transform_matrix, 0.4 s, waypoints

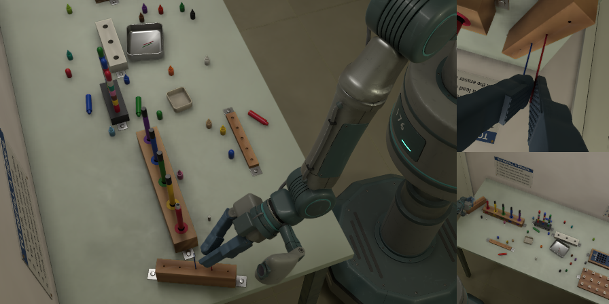R 688 224 119, 82 8 -56, -10 99 0, 2. Base. Camera 755 701 1217, -13 -54 -83, -97 24 -1
matrix: -0.557 -0.103 0.824 0.688 -0.058 0.995 0.085 0.224 -0.828 -0.001 -0.560 0.119; gripper: 0.002
base: 0.000 0.000 0.000

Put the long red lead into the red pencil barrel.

matrix: -0.557 -0.103 0.824 0.692 -0.058 0.995 0.085 0.213 -0.828 0.000 -0.560 0.226; gripper: 0.000
